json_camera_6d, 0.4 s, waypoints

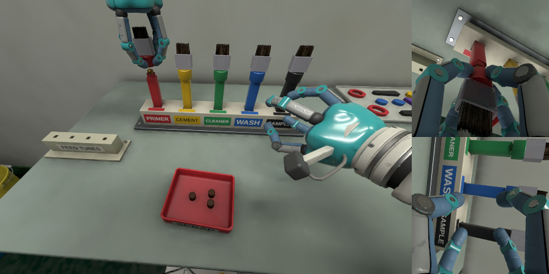R 136 -44 269, -38 -46 81, 56 -80 -20, 50, tips 0 -32 123, 32 0 123, 0 31 123, -31 0 124. L -114 -157 301, -1 69 72, 35 -68 65, 21, tips 0 16 122, 19 0 122, 0 -18 122, -15 0 122. Base. Head 12 46. Camera 270, 0 -69 -72
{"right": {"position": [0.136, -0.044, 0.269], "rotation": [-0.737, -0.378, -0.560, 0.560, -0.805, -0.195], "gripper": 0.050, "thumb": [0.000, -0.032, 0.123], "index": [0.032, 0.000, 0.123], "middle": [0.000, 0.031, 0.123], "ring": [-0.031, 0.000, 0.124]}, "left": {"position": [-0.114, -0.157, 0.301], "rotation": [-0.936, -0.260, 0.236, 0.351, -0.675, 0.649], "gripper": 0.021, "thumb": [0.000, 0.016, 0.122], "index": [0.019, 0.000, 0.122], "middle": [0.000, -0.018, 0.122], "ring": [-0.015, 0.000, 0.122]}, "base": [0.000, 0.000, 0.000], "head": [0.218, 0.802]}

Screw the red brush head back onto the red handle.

{"right": {"position": [0.135, -0.044, 0.269], "rotation": [-0.738, -0.378, -0.560, 0.560, -0.805, -0.195], "gripper": 0.050, "thumb": [0.000, -0.031, 0.123], "index": [0.032, 0.000, 0.123], "middle": [0.000, 0.031, 0.123], "ring": [-0.031, 0.000, 0.124]}, "left": {"position": [-0.114, -0.144, 0.314], "rotation": [-0.938, -0.257, 0.235, 0.348, -0.677, 0.649], "gripper": 0.006, "thumb": [0.001, -0.012, 0.101], "index": [-0.021, 0.000, 0.086], "middle": [0.002, 0.021, 0.089], "ring": [0.021, 0.000, 0.092]}, "base": [0.000, 0.000, 0.000], "head": [0.217, 0.802]}
